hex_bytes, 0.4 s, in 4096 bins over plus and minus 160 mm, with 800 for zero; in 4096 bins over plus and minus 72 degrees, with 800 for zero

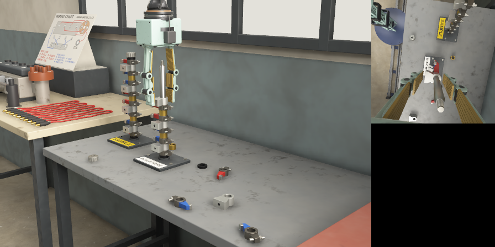R -82 285 1417, 0 100 0, 74 0 67, 69. Camera 1227, 0 26 97, 100 1 0

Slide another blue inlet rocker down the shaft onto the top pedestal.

7978026E48008008009B8
